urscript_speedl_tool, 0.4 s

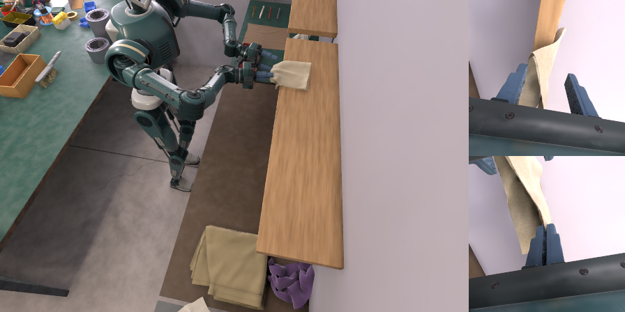R 157 764 880, 100 0 -2, 0 -100 0, 2. L 176 775 974, 92 10 -39, 10 -99 -2, 55. Base. Camera 1929, 0 85 53, 100 0 0

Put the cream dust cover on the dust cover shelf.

speedl(in_tool([0.000, 0.000, 0.000, 0.00, 0.00, 0.00]), a=5) # right
rq_move(247) # right
speedl(in_tool([0.006, -0.006, -0.064, 0.07, 0.00, -0.03]), a=5) # left
rq_move(128) # left
set_base([0.000, 0.000, 0.000])
